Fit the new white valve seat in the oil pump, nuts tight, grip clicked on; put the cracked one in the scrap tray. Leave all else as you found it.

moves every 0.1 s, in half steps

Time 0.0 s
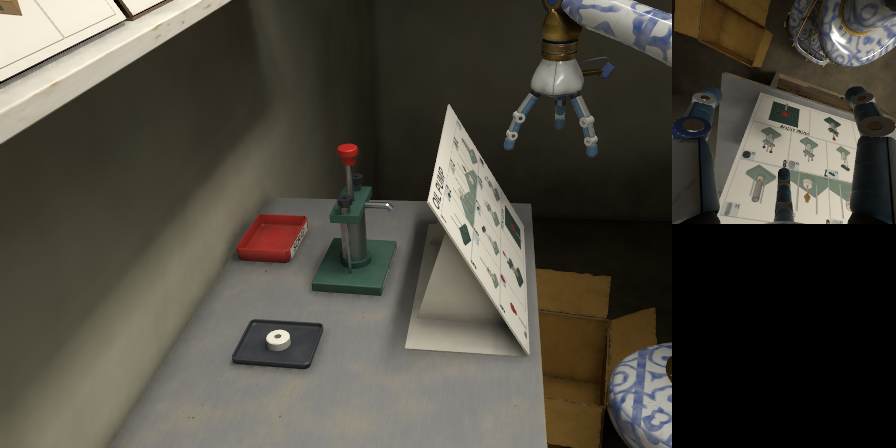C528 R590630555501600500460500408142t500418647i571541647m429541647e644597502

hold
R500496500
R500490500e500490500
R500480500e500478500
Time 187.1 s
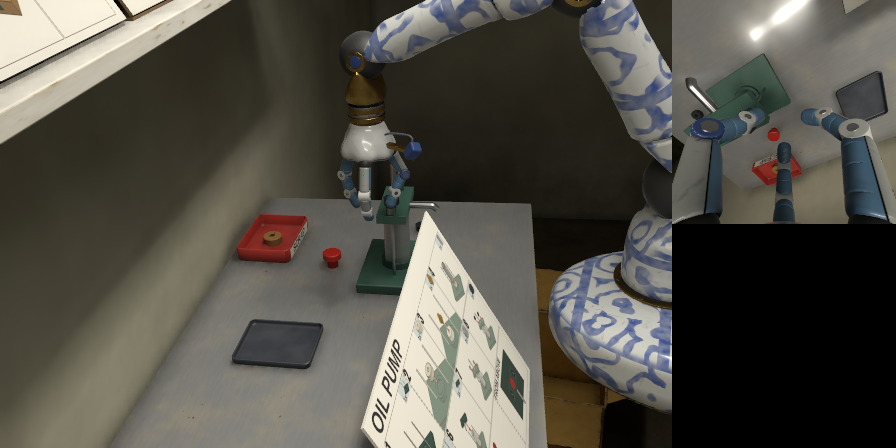C528 R504639520500600500405500469046t500469646i527515647m474516647e576550492

R472500525
R487500529t500499500
R499500532t500497501
R513498531
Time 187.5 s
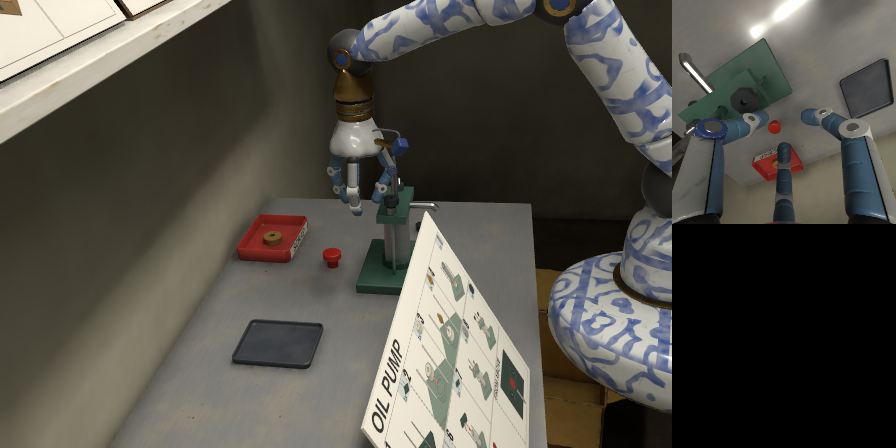C528 R501639526500600500405500469045t500471646i527515647m474516647e572552494

R522500524
R531500513
R534500503
R535500489t500497501
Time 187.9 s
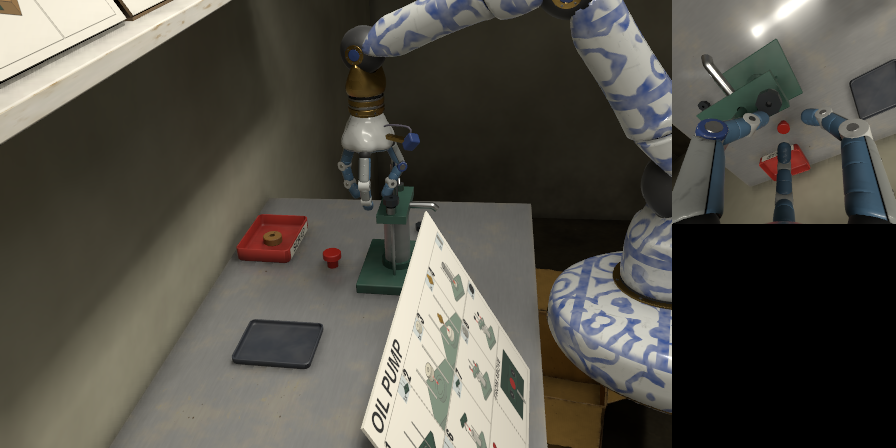C528 R507640529500600500405500469044t500472646i527515647m474516647e576550495

R530498479t500496501
R530500481
R530500495
R520500502
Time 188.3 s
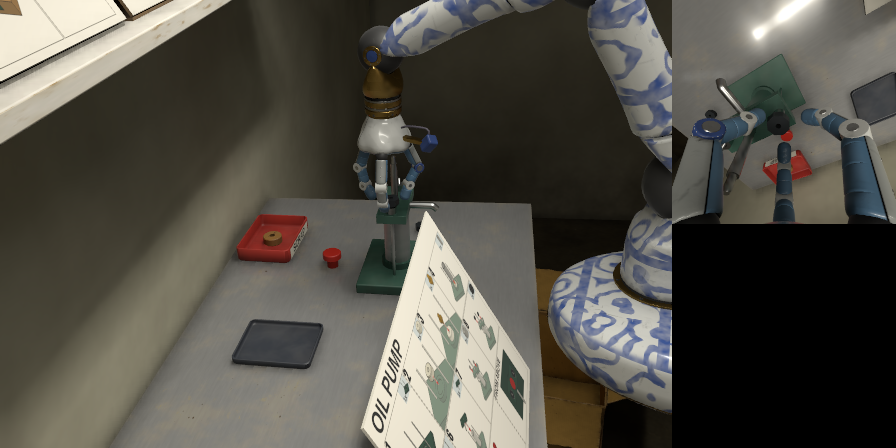C528 R513640527500600500405500468047t500468647i527515647m474516647e581547494

Rt500501500
R500498500
hold
R498500500
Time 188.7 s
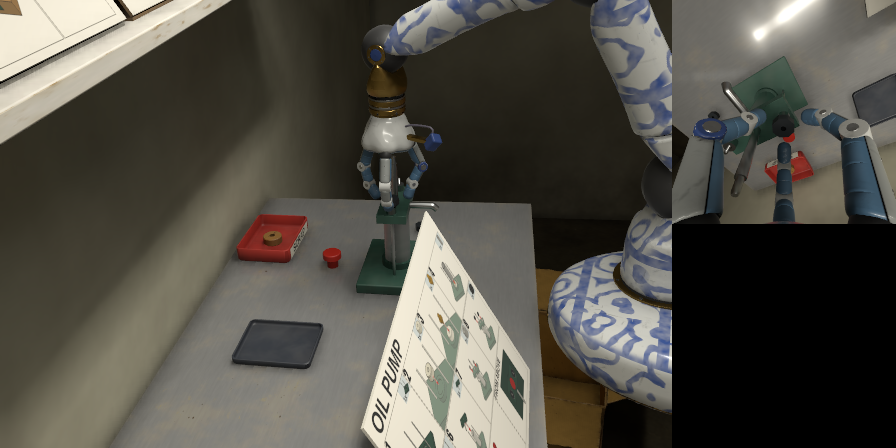C528 R514639527500600500405500469046t500469647i527515647m474516647e582547494

R486502497
R475504490
R478504480
R487502471
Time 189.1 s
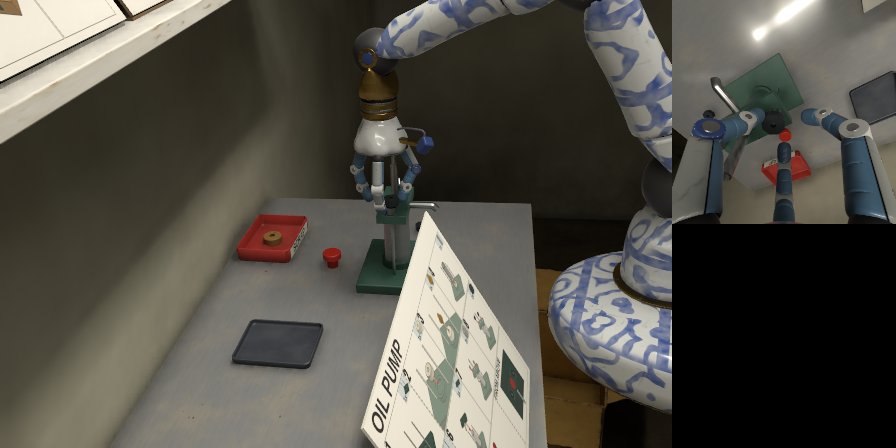C528 R511640525500600500405500469048t500465648i527515647m474516647e579548493

R485500467t500504499
R475498472t500507498
R464498483t500508498
R462500498t500510498
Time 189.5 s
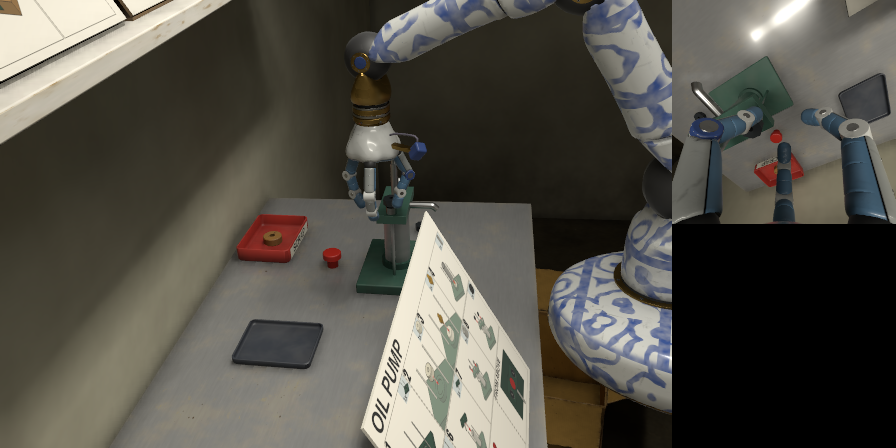C528 R507640520500600500405500469048t500465647i527515647m474516647e577549492

R465500513t500508498
R474500525t500503499
R487500529t500498500
R499500532t500496501
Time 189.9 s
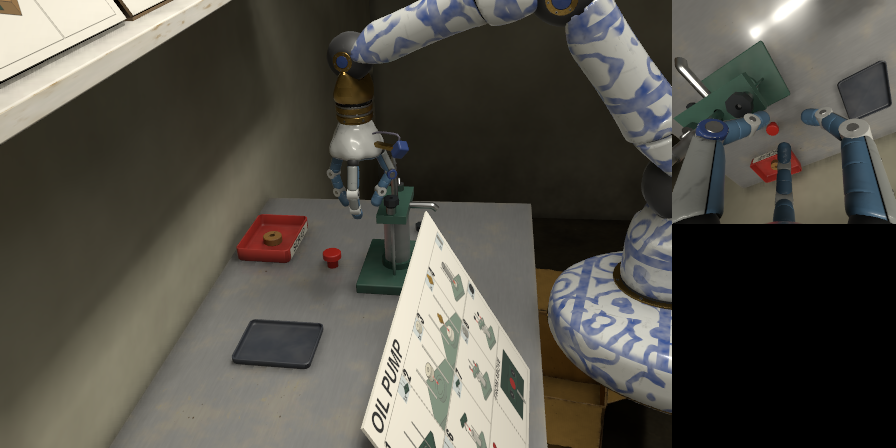C528 R501640524500600500405500469044t500472646i527515647m474516647e572552494

R513498531
R525500526
R532500515
R534500503
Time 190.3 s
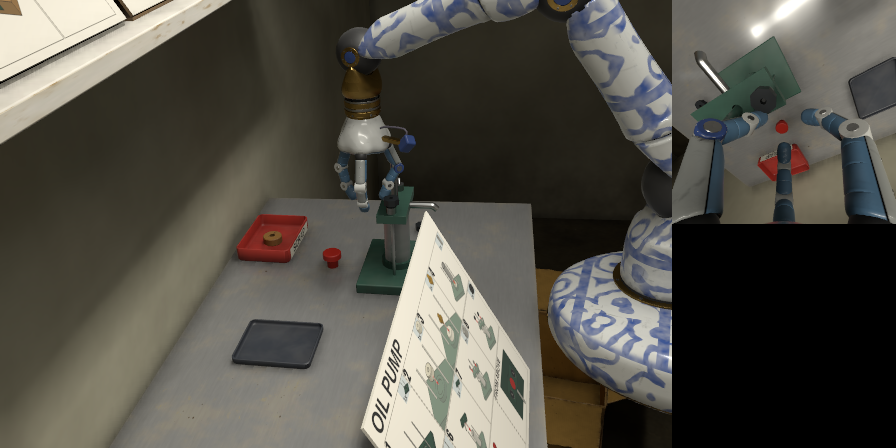C528 R505640529500600500405500469045t500471646i527515647m474516647e574551496

R533500487
R528498475t500497501
R514498462
R500500460
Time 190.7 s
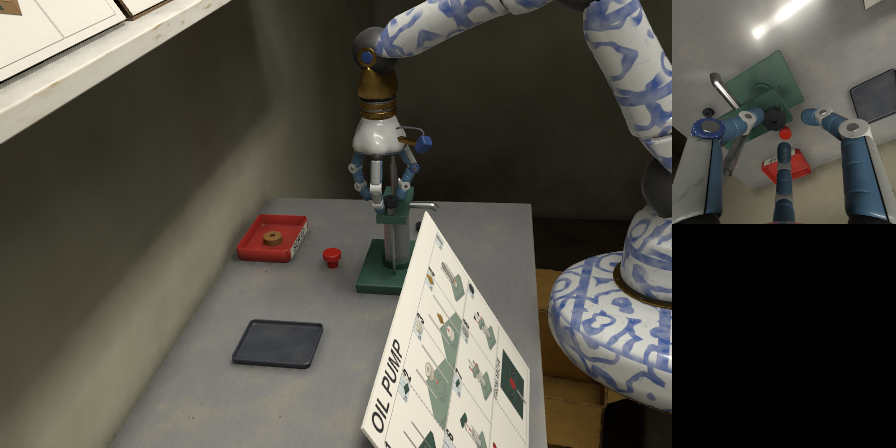C528 R511640526500600500405500469049t500465648i527515647m474516647e580548494

R487500465
R473500470t500506499
R464500483t500508498
R462500498t500509498
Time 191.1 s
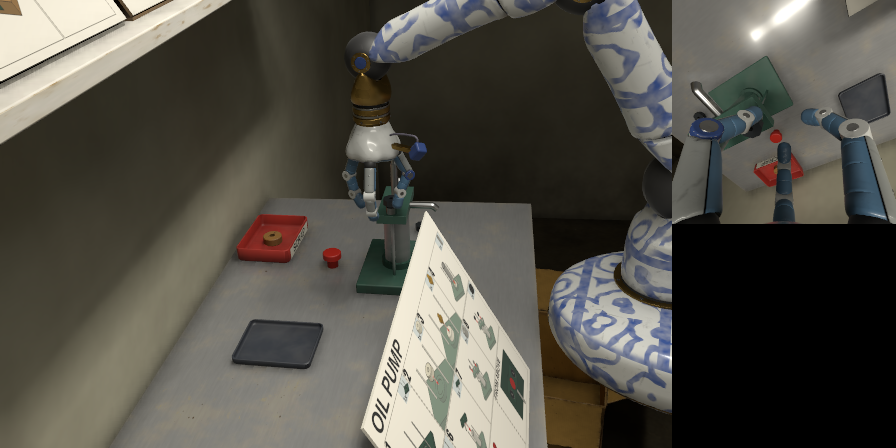C528 R507640520500600500405500469049t500465648i527515647m474516647e577549492

R465500513t500508498
R472500523t500504499
R485500528t500499500e482512504
R499500532t500497501
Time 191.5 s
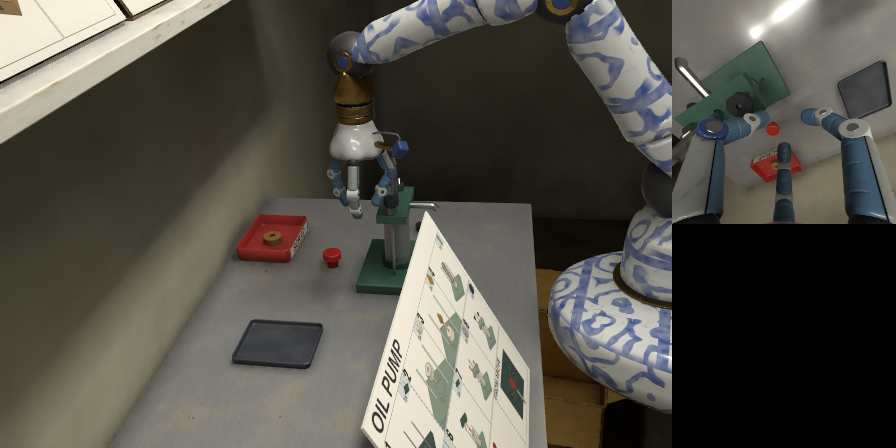C528 R501640524500600500405500469044t500472646i527515647m474516647e572552494

R513498531
R525500526
R531500513
R534498503
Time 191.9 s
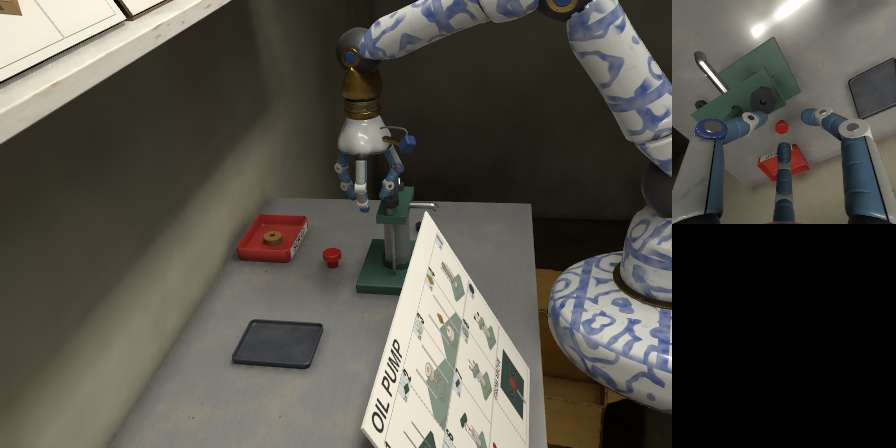C528 R505640529500600500405500469045t500471646i527515647m474516647e574551495

R533498489t500498500
R528500475t500497500
R514500462t500498500
R500500460
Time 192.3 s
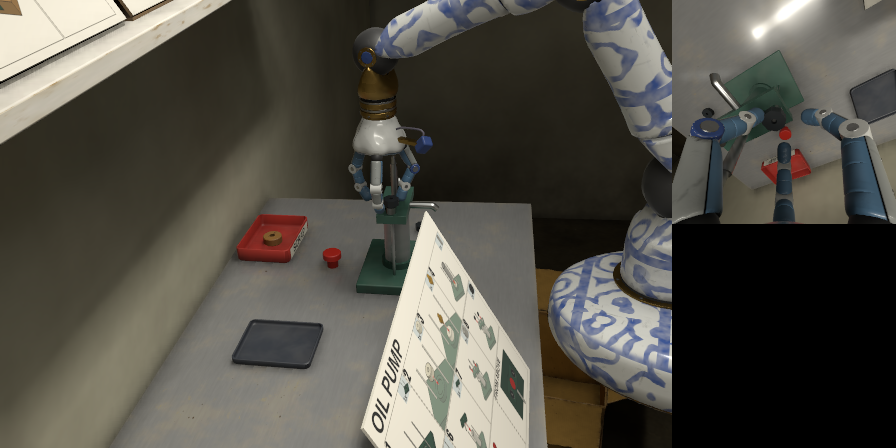C528 R511640526500600500405500469049t500465647i527515647m474516647e579548493

R487500465t500504499
R475498472t500506499
R464498483t500508499
R459500496t500509498
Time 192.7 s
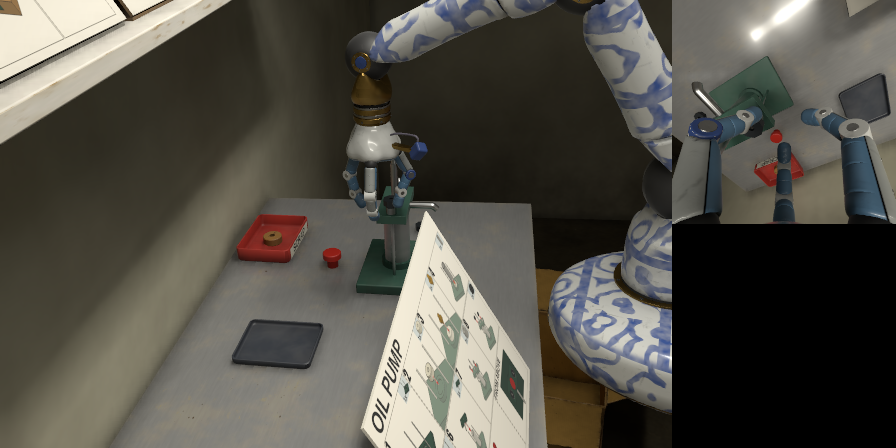C528 R507640520500600500405500469049t500464648i527515647m474516647e577549492

R463500512t500509498
R472500525t500505499
R485500534t500499500
R496500541t500497501
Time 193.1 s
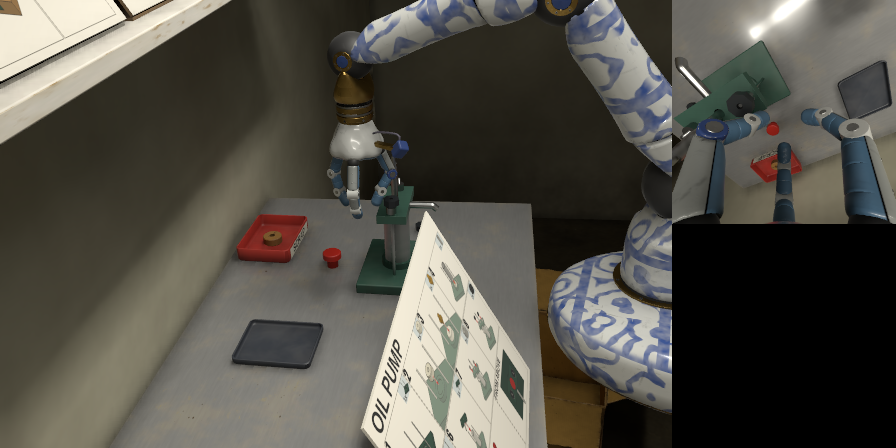C528 R501640524500600500405500469044t500473646i527515647m474516647e572552494

R514500541
R529500531
R542498516t500499500
R546498502
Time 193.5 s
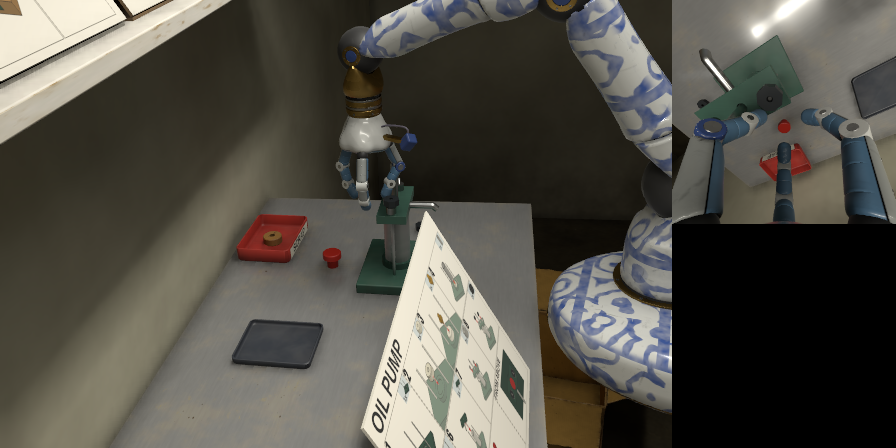C528 R506640531500600500405500469046t500470647i527515647m474516647e575551496

R545500488
R540500476
R524498480
R509498491
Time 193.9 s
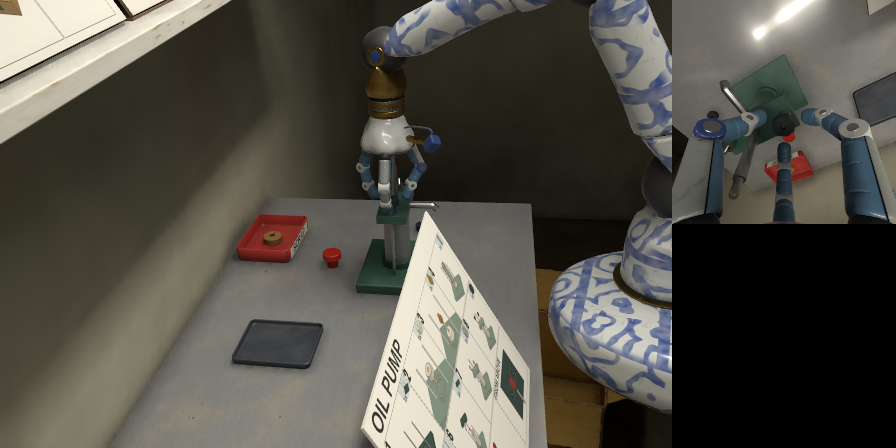C528 R514640527500600500405500469046t500469646i527515647m474516647e582547494

hold
hold
R500474500
R500444502
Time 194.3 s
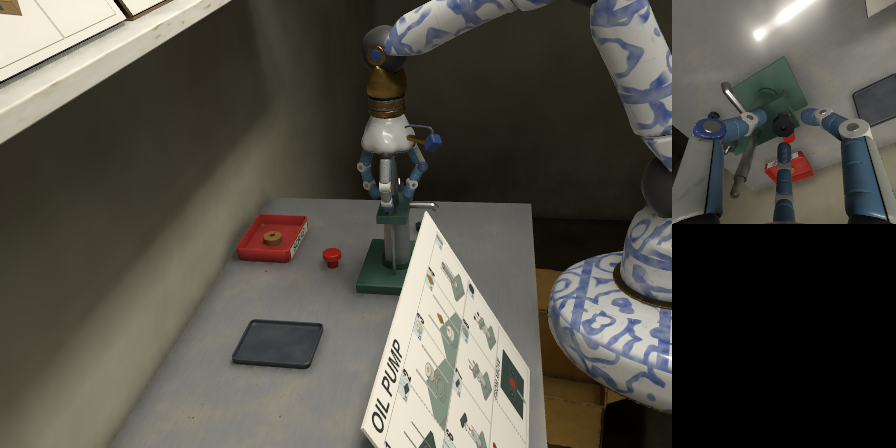C528 R514638527500600500405500469046t500469646i527515647m474516647e582546494

R505416510500502500500
R510406521500506500500
R519418548500512500500
R528442578500520500500t500502500i497499500m502498500
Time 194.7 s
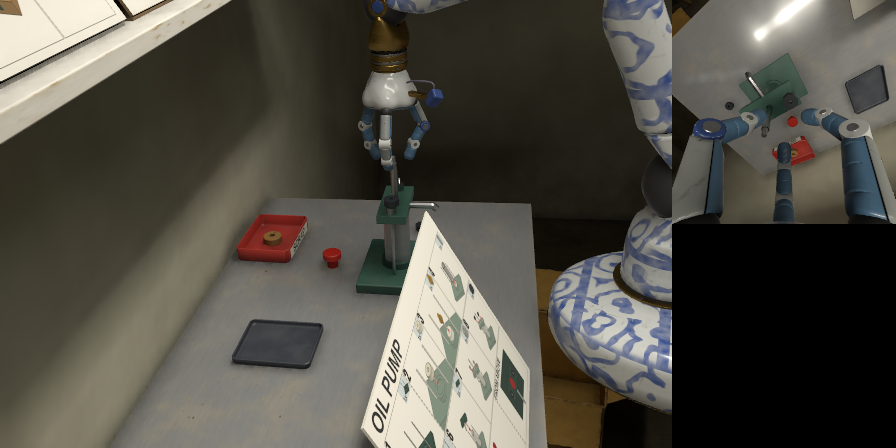C528 R516621532499600500404499473046t500469646i527515647m474516647e587544494

R533474597500524498500t500503499i496498499m504497499
R536502601500526498500t500510497i487493495m513492495
R533534593500524500500t500502499i497498499m503498499
R530560586500522500500t500508498i490494496m510494496
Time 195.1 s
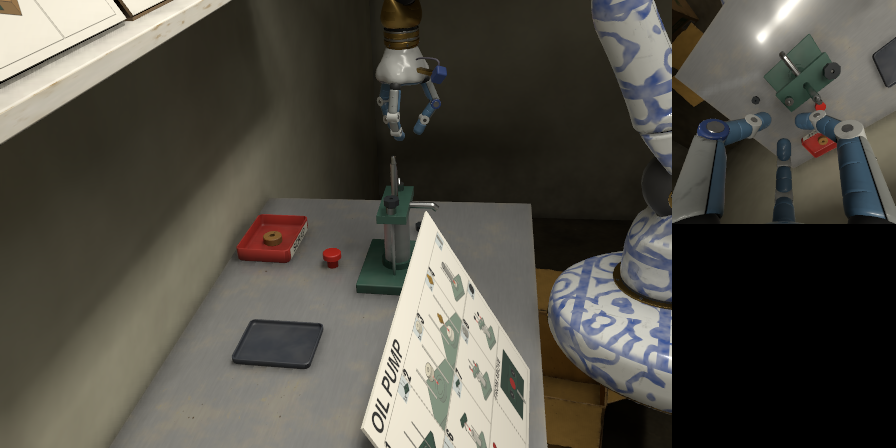C528 R523620552500600499400500491029t500476645i519511644m482510644e585546500

R527578574502520500500t500496502i506503503m494504503
R524588566502518500500e468522525
R522592558502516500500
R519596552502514500500
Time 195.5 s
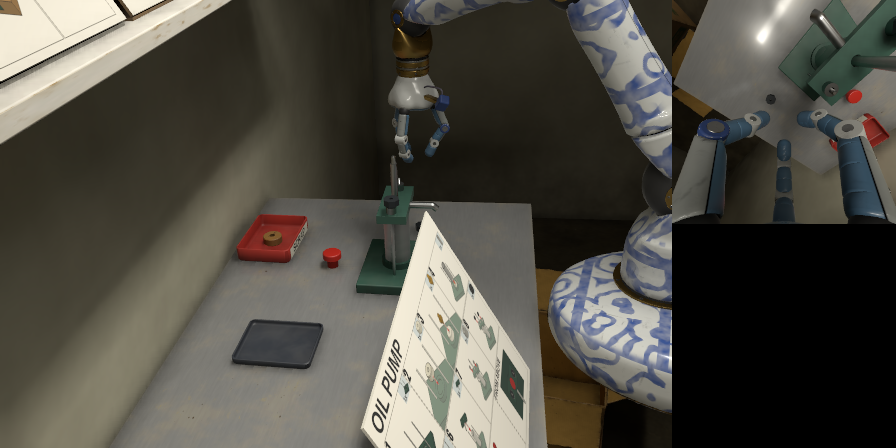C528 R529638566500600499400500504038t500473646i523513646m477514647e579551507

R517600547502512502500i501501500
R514604539502510502500
R509608527502508502500
R506606518500506500500
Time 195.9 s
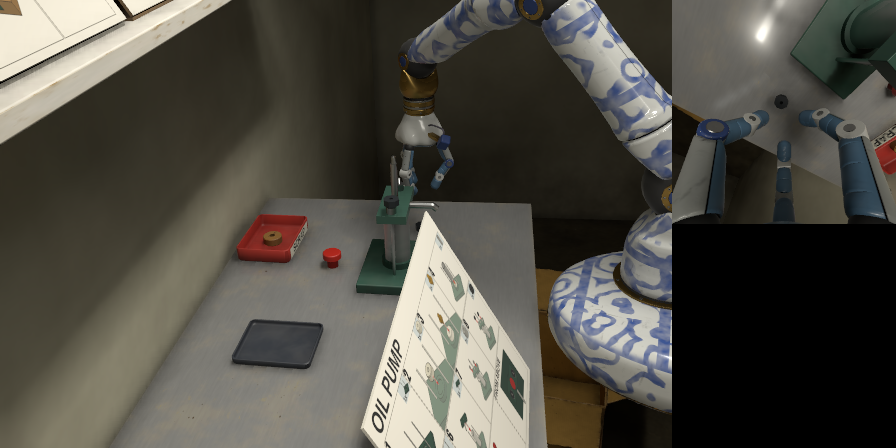C528 R532660574500600500401500512040t500472647i524514646m476514647e572558515

R503590510
R500570502
R500538498
R500512500
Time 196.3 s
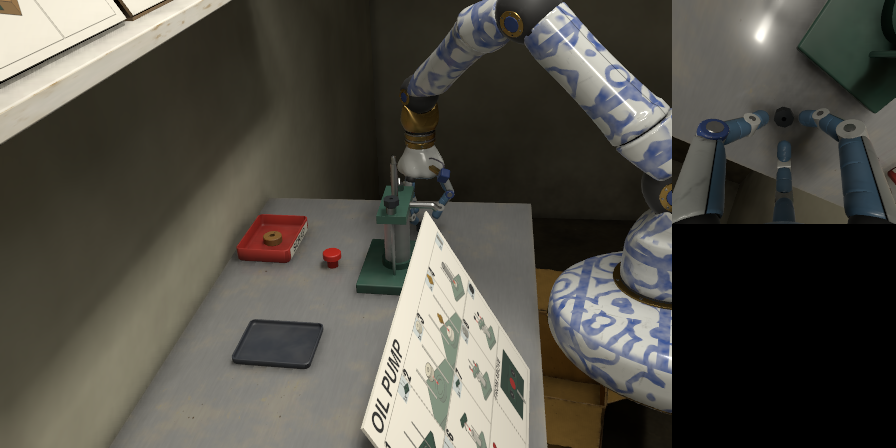C528 R532674576500600499401500513040t500472647i524514646m476514647e567564520

R500500500
hold
R500502498
R500516498
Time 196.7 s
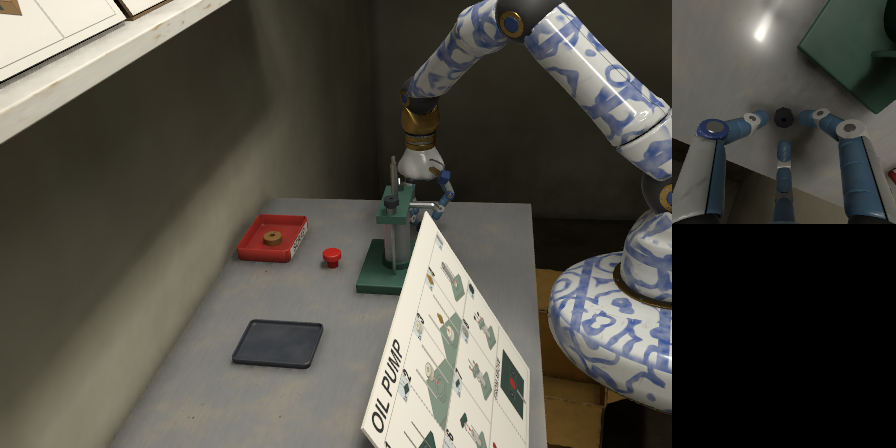C528 R532675576500600500401500513040t500472647i524514646m476514647e567564520

R500530498t500503500i498499500m503498500
R500530500t500508500i493496500m508495500
R500522500i494497500m506497500
Rt500504499i494497498m506496498
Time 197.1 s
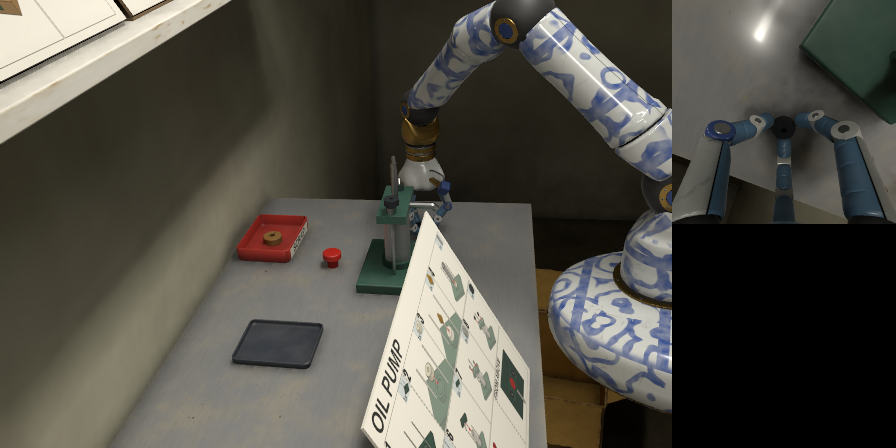C528 R532681575500600500401500513027t500479647i519511647m482511647e566567522

R500504500t500501500i499499500m502499500
Rt500504500i496498500m504497500
Ri501501501m499500501
Rt500501500i499500500m501499500
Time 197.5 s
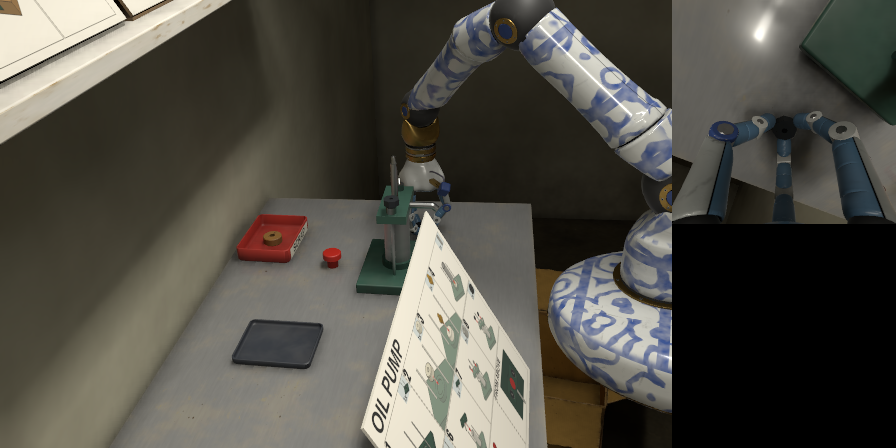C528 R532681575500600500401500513025t500481647i518511647m483510647e566567522

Rt500504498i494496497m507496496
Rt500507496i488492494m514493493
Rm512494494
R500496500i489494495m510495495
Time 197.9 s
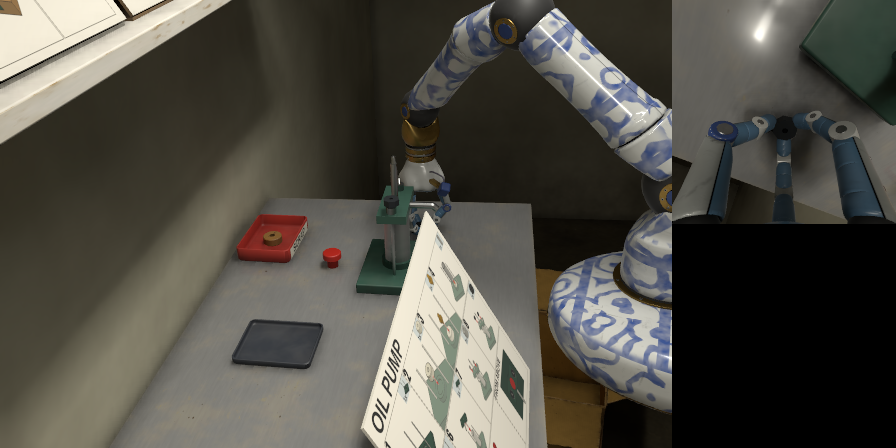C528 R532681575500600500401500513022t500481646i518510646m485509646e566567522

R500476500
R500452500
R500426496
R495408492e523462466
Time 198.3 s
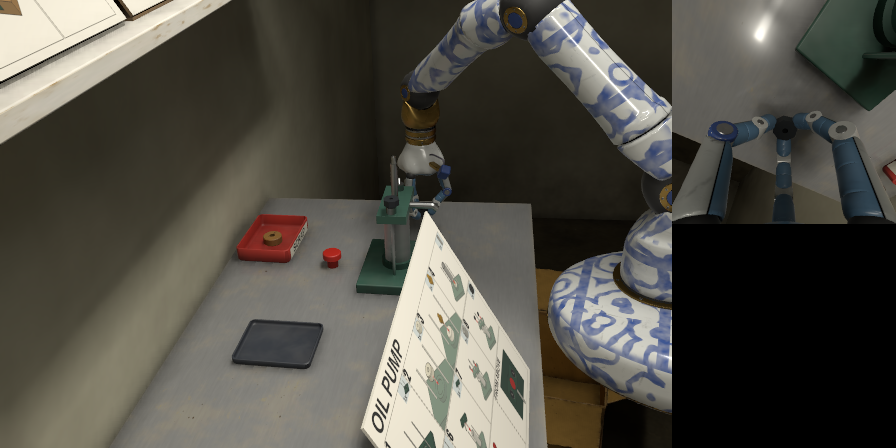C528 R532669575500600500401500513022t500481646i518510646m485509646e569563519

R490400483t500507497i487494494m511495495e524462460
R487402473t500509496i486493493m513494494
R482406462t500510496i485492492m514494493
R478410454
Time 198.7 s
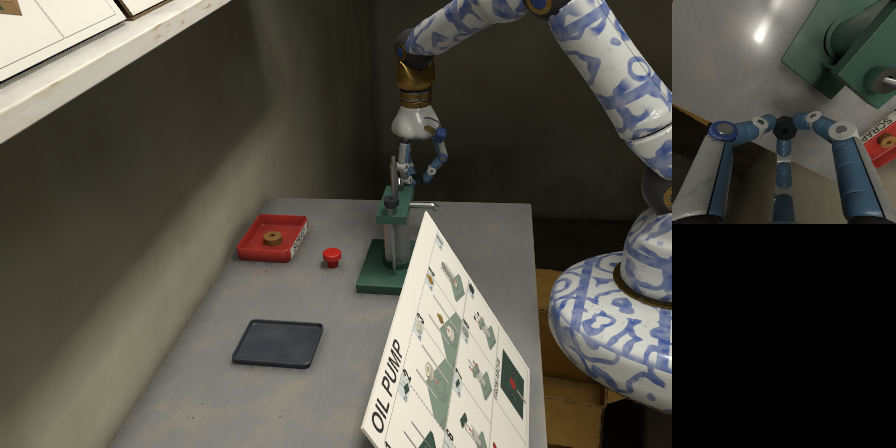C528 R529649569500600500401500513021t500482646i517510646m485509646e574555511

R473416446
R472420440500498500500
R470422441
R472428442
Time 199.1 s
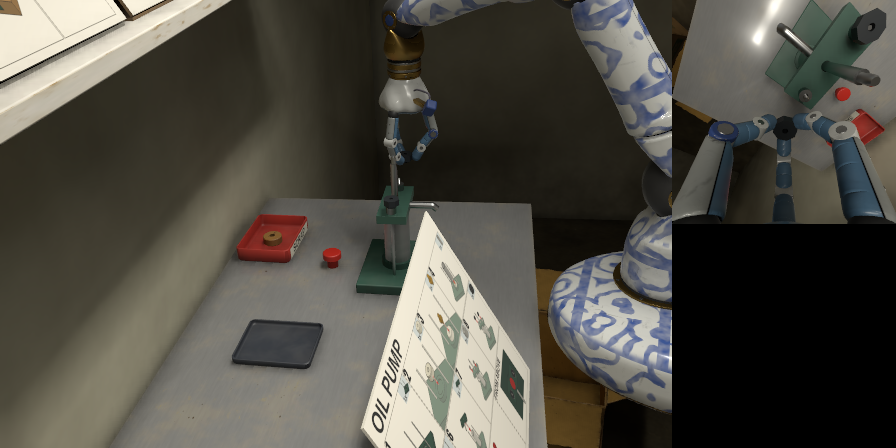C528 R523632557499600501401499512021t500482646i517510646m485509646e580549503

R475448450498500498500
R480472460
R488506475
R493528487
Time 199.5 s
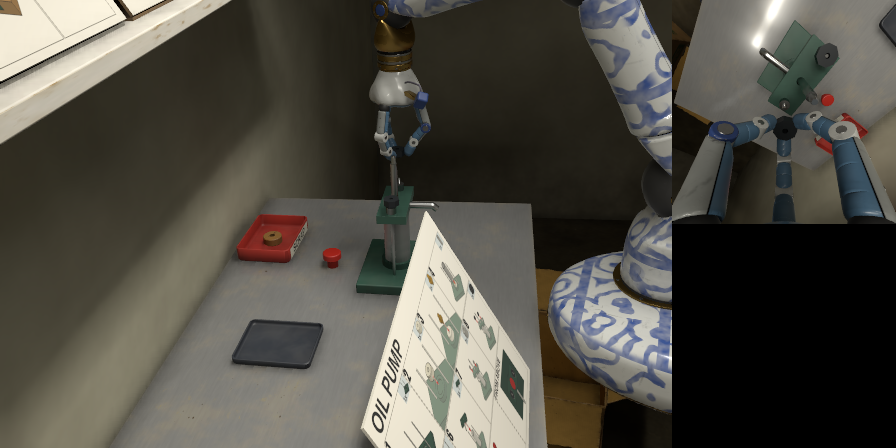C528 R519629549500600500401500512021t500482646i517510646m485509646e581548499

R498526496
hold
hold
hold
R502504502
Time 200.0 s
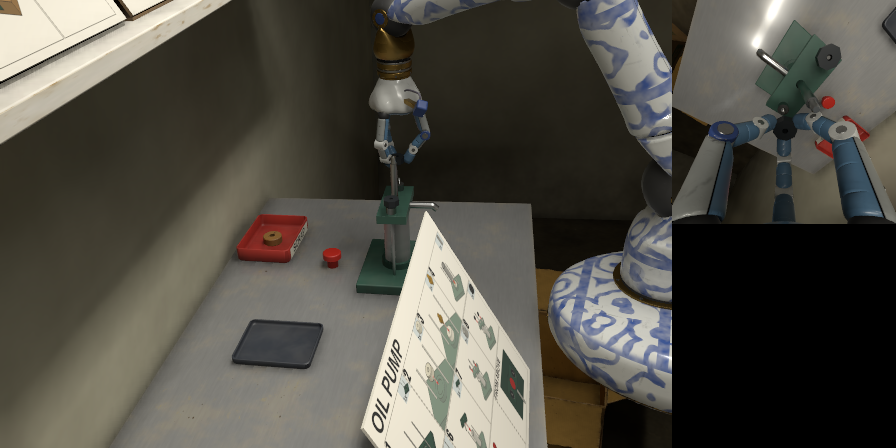C528 R519631549500600500401500512021t500482646i517510646m485509646e580548499

R504512502
R504528502
R502540502
R500536500m514495493
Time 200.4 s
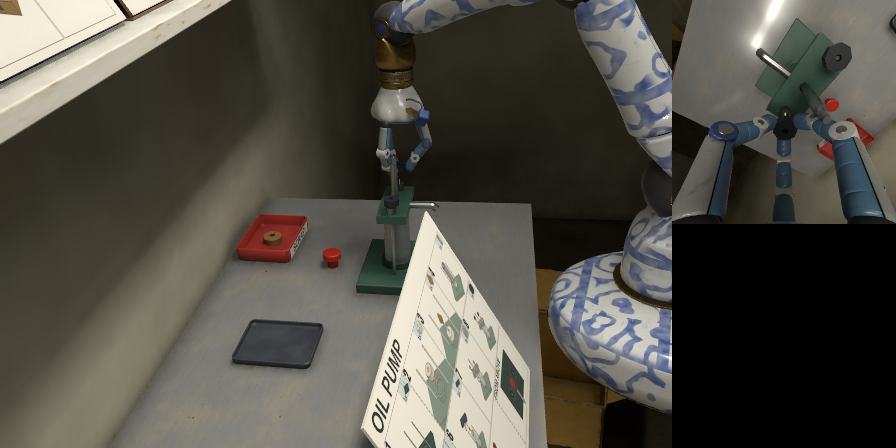C528 R520636550500600500401500512021t500482646i517510646m485509646e579549500

R500522500
R500510500
hold
Rt500505497i489494494m510497496
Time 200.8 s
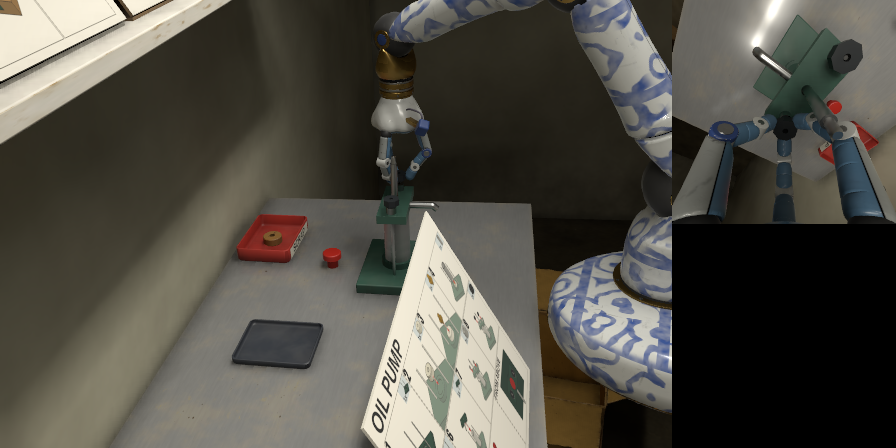C528 R520640550500600500401500512021t500482646i517510646m485509646e578549500

hold
Rt500507497i486493493m512496495
R500504500t500512495i481490490m517493491
R500508500500506500500t500513494i480490489m518492490
